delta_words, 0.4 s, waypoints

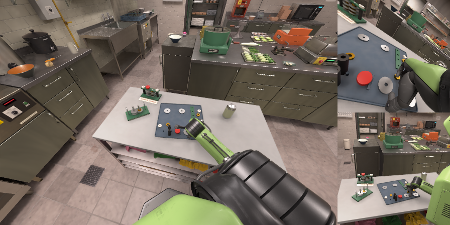R 136 611 381, 0 100 0, 34 0 94, 29, tips 16 16 107, 16 77 107, 6 43 74, -10 40 66. Head -28 49. Camera 633, 0 75 66, 100 0 0

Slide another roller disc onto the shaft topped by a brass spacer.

R down 3 tipaway 0t500500500i500500500m500500500r500500500
